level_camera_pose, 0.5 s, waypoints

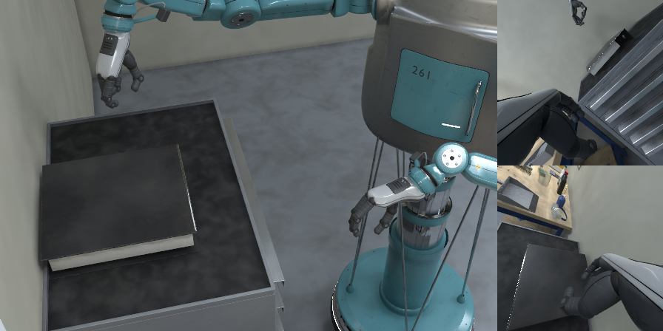R -280 769 1096, 9 98 17, -45 19 -87, 16, tips 32 32 110, 16 82 114, 6 43 86. L 224 1011 924, -35 91 -21, 86 40 31, 47, tips 15 -16 124, 21 -78 126, 4 -78 125. Camera 2011, -2 67 75, 100 3 0
R430692524509598517455519413016t500500500i500500500m500500500 L556753481465591479586540531047t500500500i500500500m500500500

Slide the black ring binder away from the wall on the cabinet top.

R430692524509598517455519413028t525572464i510559485m499610516 L556753481465591479586540531048
